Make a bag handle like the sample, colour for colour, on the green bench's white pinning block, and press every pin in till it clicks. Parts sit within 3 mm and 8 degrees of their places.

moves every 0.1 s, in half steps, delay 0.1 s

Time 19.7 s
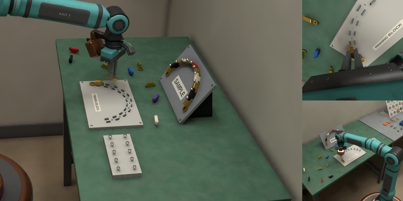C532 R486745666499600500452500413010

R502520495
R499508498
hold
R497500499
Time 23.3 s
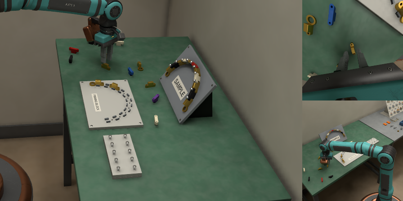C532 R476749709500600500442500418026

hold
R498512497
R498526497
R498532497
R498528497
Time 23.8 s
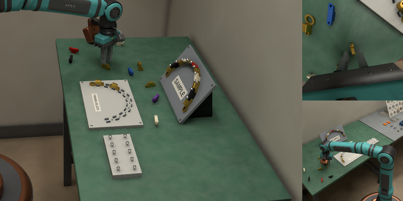C532 R476751709500600500442500418026

R498518497
hold
hold
hold
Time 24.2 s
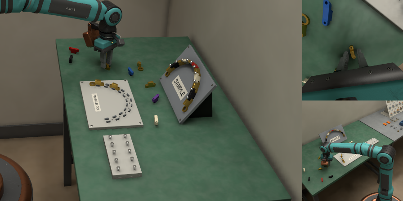C532 R476755708500600500442500418026

R497498500499500498474
hold
hold
hold
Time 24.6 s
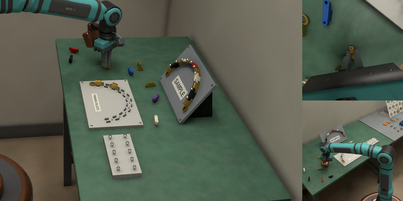C532 R475755708500600500442500418011

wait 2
R499484498
R499470496
R504446488500502500500
R508432473500508500500
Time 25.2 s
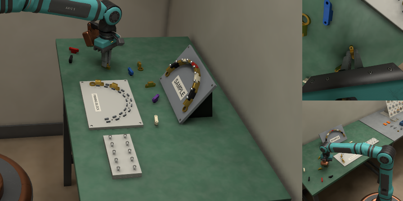C532 R476753708500600500442500418010

R522434441500516500500
R533448409500524500500
R546466385500528500500
R550482374500528500500
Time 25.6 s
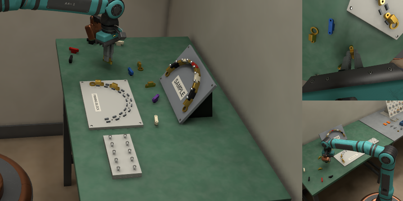C532 R479744701500600500437500423010

R552492369500530500500
R552496367499530499500
R552496367499530499500
R551498369498530499500
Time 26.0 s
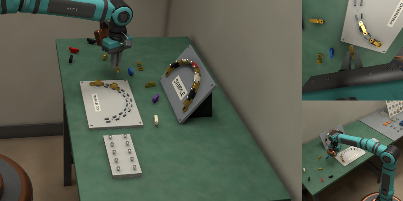C532 R487742680499600501425500434010

R549504372498530499500
R545512382498528499500
R533524411498520499500
R522534445498512499500
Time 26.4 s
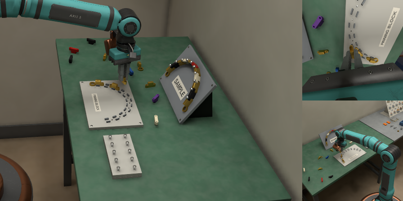C532 R497743657500600501414500449010

R509532475
R503524490
hold
hold
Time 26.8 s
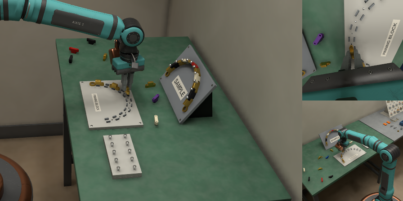C532 R499748653500600500412500452010

hold
hold
R498506499
R498512499500502500500
R498516499
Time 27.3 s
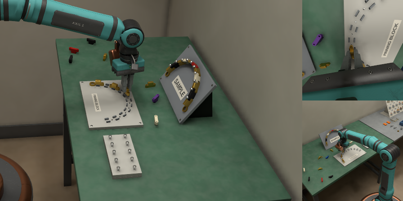C532 R499749653500600500412500452010

R498514499
R498510499
R498506499500500500516
hold
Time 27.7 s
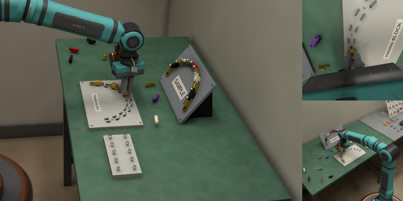C532 R499752653500600500412500453010

hold
hold
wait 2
R498484499
R496470503
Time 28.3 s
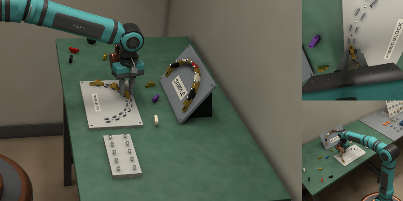C532 R499752653500600500412500453026

R490454522500506500500
R481448549500514500500
R470458583500522500500
R462472613500528500500
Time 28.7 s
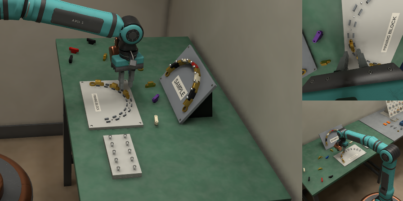C532 R497746657500600500410500457026

R456484630500532500500
R455492637502534501500
R453496638503534499500
R452498638502534499500
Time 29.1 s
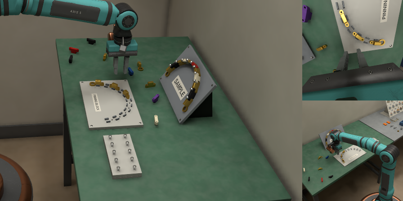C532 R490743681500600499403500476026

R451498638502534500500
R452498639502534500500
R451498640502534500500
R452500640502534500500
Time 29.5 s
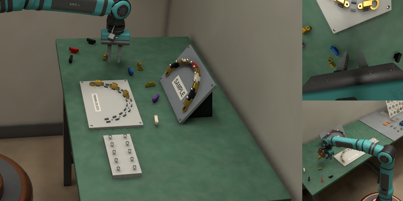C532 R483743701500600499400500493026

R454504636502532500500
R456508628502530500500
R465520600502524500500
R474528569502518500500
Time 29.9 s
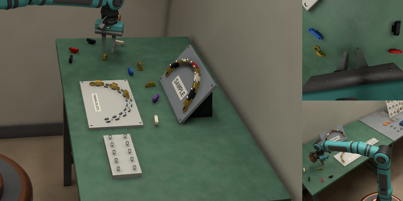C532 R475745725500600499401500513026

R486528536
R494522515
R496512503
hold
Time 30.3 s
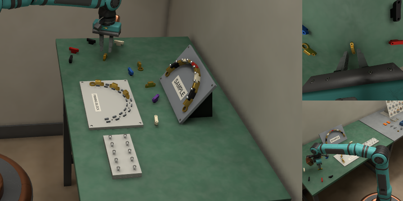C532 R474749730500600500401500517026

hold
hold
hold
R497512496
R497526494500498500500
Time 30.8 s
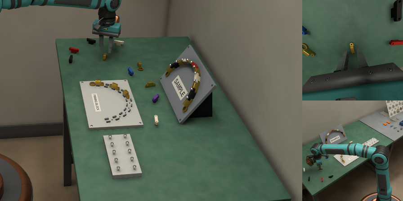C532 R473750730500600500401500517026

R497532494
R497528496
R497516496500498500500
R498508498
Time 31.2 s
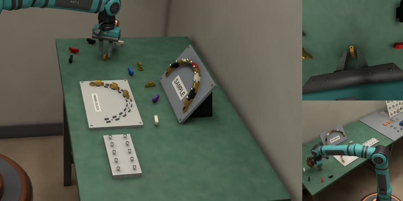C532 R473754729500600500401500516026

hold
hold
R498498498500500500474
hold
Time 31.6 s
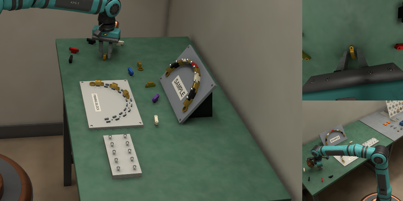C532 R473755729500600500401500515017

hold
R498496498
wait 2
R498484498
R499468496
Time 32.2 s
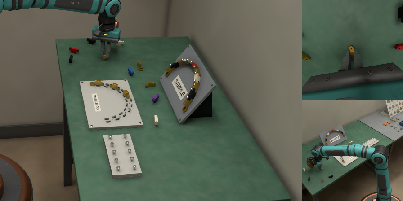C532 R473755729500600500401500516010

R502446486
R508432470
R519434436500498500500
R527448403500496500500
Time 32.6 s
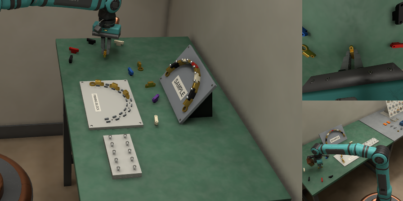C532 R474747726500600500401500515010

R536468377
R539482365500496498500
R540492363
R540496363498496498500
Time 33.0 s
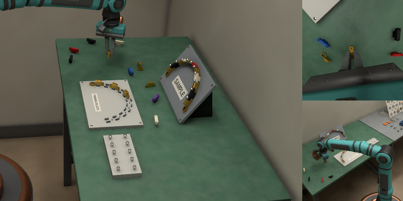C532 R479742710500600501401499514010

R541498362498496500500
R541498362498496500500
R540496360500496500500
R541496361500496498500
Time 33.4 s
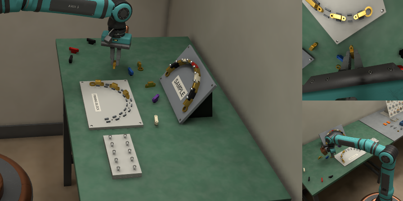C532 R486742688499600500401499511010

R541498361498494498500
R540500361
R541498362498496500500
R541498362498496500500
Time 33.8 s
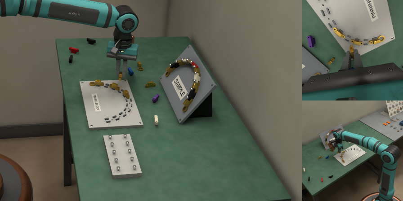C532 R493742666500600501400500509010

R540502366
R537512375498496500500
R528524406
R516536441
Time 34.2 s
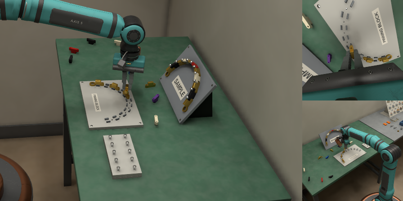C532 R500743642499600500400499506010

R506534472
R501524490500498498500
hold
hold
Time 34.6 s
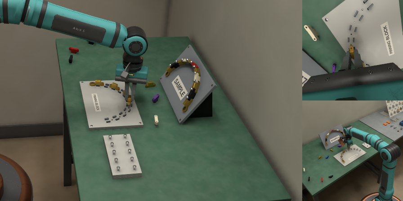C532 R502748636499600500400499506010

R498500500500500500500
hold
hold
hold
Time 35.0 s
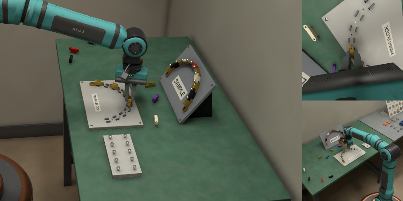C532 R502749636500600500400500505010

hold
hold
R498498500
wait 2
R498504500
R498510500
R498514500
R500514498
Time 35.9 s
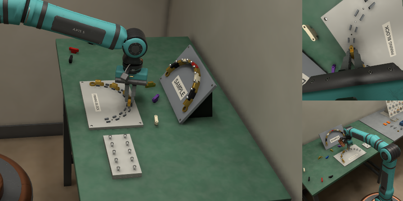C532 R502750636500600500400500505010

R500510498
R500508498500500500516
R498504500
hold
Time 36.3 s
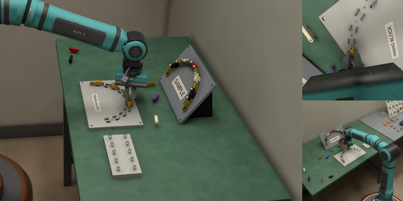C532 R502752636500600500400500505013

hold
hold
hold
R498486500
R500472502500502498500
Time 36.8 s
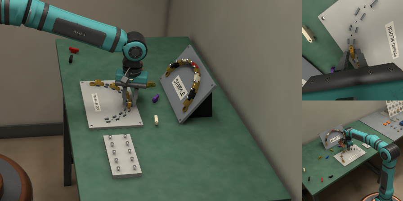C532 R502752636500600500400500505026

R505458514504514498500
R514450533506528496500
R527456564511550491500
R541466590513566486500
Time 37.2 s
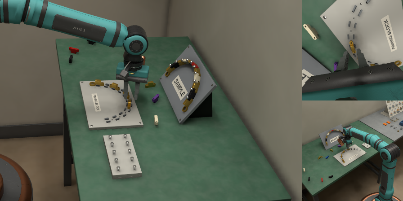C532 R504746641502600503402502519026

R548480607513576483500
R553490616513582481500
R556496618513584479500
R555500618511584478500
